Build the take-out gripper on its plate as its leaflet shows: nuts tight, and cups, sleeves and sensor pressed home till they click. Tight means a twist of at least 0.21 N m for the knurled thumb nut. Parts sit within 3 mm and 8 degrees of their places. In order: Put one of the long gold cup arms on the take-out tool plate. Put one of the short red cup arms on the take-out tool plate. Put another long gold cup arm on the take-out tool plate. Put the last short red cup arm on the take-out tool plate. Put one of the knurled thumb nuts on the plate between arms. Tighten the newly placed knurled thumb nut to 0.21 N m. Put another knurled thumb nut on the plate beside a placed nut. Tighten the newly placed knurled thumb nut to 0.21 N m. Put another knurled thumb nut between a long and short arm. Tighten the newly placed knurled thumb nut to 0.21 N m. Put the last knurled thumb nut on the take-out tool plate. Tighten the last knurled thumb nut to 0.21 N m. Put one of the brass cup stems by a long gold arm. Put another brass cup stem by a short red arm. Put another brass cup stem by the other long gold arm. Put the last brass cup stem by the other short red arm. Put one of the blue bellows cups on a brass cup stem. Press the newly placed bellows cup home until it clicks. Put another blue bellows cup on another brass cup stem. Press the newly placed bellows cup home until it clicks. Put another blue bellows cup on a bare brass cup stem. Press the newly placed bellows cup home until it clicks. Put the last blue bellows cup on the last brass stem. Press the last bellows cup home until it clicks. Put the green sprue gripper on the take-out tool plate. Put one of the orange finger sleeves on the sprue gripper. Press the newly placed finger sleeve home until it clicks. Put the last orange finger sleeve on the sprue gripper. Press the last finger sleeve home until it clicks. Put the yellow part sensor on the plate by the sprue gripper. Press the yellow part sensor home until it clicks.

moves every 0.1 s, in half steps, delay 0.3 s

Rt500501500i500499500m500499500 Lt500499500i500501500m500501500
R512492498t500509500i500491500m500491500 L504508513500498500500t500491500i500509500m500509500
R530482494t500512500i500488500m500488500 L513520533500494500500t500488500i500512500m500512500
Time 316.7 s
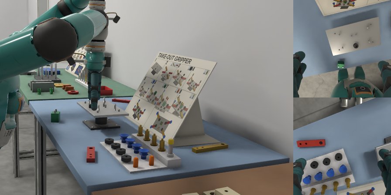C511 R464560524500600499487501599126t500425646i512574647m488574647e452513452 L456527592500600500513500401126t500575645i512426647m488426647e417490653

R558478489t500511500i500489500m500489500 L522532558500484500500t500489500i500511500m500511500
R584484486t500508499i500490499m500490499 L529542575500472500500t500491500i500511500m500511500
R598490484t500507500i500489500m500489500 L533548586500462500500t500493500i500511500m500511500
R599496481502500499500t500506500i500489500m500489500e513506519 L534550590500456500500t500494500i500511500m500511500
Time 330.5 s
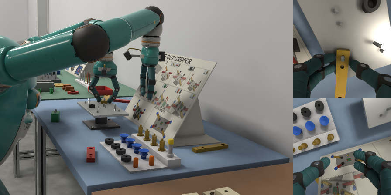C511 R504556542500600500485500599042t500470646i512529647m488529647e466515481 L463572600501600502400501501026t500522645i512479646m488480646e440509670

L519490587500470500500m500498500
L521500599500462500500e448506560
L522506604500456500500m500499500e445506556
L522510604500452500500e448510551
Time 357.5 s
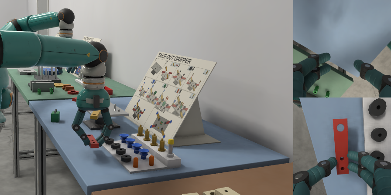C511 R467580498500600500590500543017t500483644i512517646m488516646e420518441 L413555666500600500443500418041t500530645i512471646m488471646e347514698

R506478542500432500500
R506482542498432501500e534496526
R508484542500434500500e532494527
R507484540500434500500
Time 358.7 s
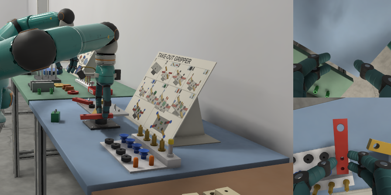C511 R472569525500600499462501592017t500483644i512517646m488516646e441519458 L413555666500600500443500418041t500530645i512471646m488471646e347514698

R506490538500434500500e524500534
R507490540500432500500
R505490540500432500500
R506490542500432500500
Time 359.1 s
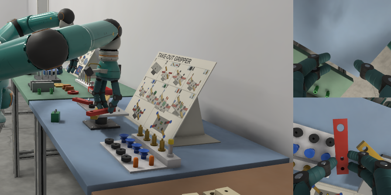C511 R473567532500600499426500567017t500483644i512517646m488516646e445519463 L413555666500600500443500418041t500530645i512471646m488471646e347514698

R508492542500432500500
R508492542500432500500
R506492544501432502500e521500544
R507492546501432502500e518500542
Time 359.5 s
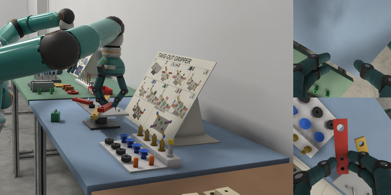C511 R475565542500600499401500517017t500483644i512517646m488516646e451520473 L413555666500600500443500418041t500530645i512471646m488471646e347514698

R508494548500432500500e519498551
R508496550500434500500
R510492556502434499500
R511498558500434500500
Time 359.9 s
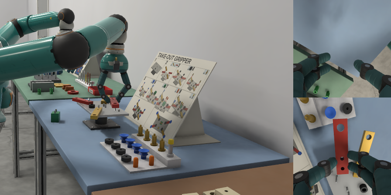C511 R476563550499600499404498473017t500483644i512517646m488516646e454520480 L413556666500600500443500418041t500530645i512471646m488471646e347513698

R510506554500448500500
R506512544500464500500
R504510524500482500500
hold
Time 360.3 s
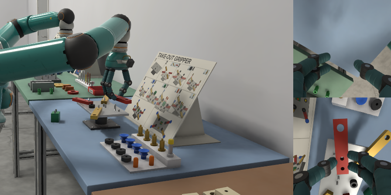C511 R478563562499600498427498432017t500483644i512517646m488516646e458521492 L413555666500600500443500418041t500530645i512471646m488471646e347514698

R500500500
hold
hold
R500502500
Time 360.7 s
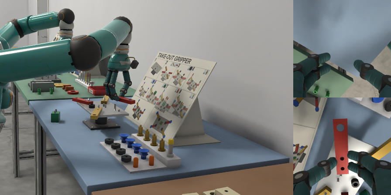C511 R479564566499600498435498424017t500483644i512517646m488516646e460523498 L413555666500600500443500418041t500530645i512471646m488471646e347514698

R502506499497500499500t500517493i500484494
R502508499
R500510500497500499500
R500510500
R500508500498502501500
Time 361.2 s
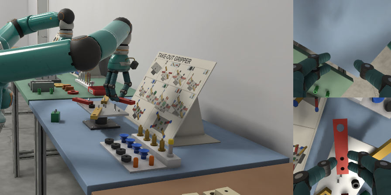C511 R479565566500600497435497424017t500483644i512516646m488516646e460523498 L413555666500600500443500418041t500530645i512471646m488471646e347514698

R500508500
R500510500
R500510500e501496497
R500510500
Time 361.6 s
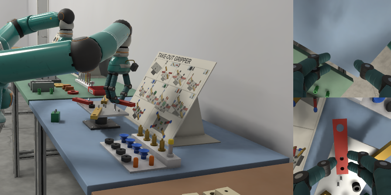C511 R479567566499600496434496425017t500483645i512516646m488516646e460524499 L413555666500600500443500418041t500530645i512471646m488471646e347514698

R500508500
R500510500
R500510500
R500510500
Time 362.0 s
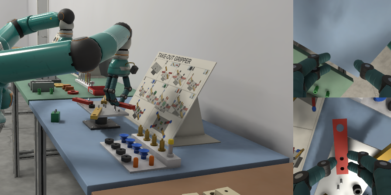C511 R479569566499600496435496424017t500483645i512516646m488516646e460524499 L413555666500600500443500418041t500530645i512471646m488471646e347514698

R500510500
R500512500
R500512500
R500510500
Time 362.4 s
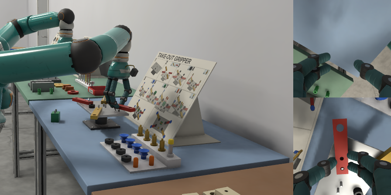C511 R479572566499600496435496424017t500483645i512516646m488516646e460525498 L413555666500600500443500418041t500530645i512471646m488471646e347514698

R500510500
R500508500
R500506500
hold
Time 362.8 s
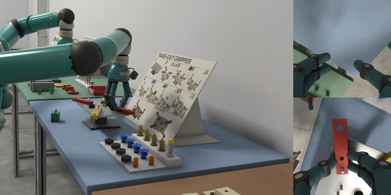C511 R479574566499600496435496424017t500483645i512516646m488516646e460526498 L413555666500600500443500418041t500530645i512471646m488471646e347514698

R500500500
hold
hold
hold
hold
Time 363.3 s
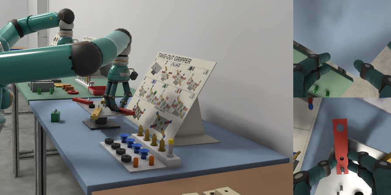C511 R479574566500600496435497424017t500483644i512516646m488516646e460526498 L413555666500600500443500418041t500530645i512471646m488471646e347514698

hold
Rt500513495i500489496m500489496
Rt500504499i500497499m500497499
Rt500499500i500501500m500501500
Rt500498500i500502500m500502500
Rt500496500i500503500m500503500
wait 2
Rt500498500
R502498499t500495500i500504500m500504500
